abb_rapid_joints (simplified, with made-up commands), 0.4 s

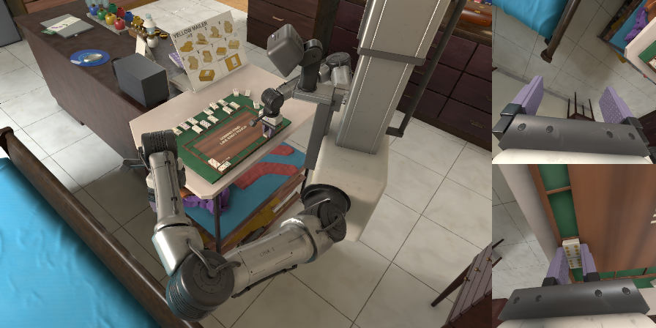R joints 77 85 -94 135 77 -78 -16, 324 -379 29, 0 0 -100, 92 -39 0, 23. L joints 125 57 -103 113 114 -98 56, 438 281 303, 0 0 -100, 0 -100 0, 94. Torso joints 233. Base. Camera 90 761 1010, 20 -67 -72, -95 -31 3
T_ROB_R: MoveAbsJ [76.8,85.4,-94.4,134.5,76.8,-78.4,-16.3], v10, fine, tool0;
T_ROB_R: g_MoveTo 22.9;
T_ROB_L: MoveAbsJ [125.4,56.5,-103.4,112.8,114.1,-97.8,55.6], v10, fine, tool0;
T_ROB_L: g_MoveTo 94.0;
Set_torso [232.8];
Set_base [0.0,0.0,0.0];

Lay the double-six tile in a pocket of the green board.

T_ROB_R: g_MoveTo 35.9;
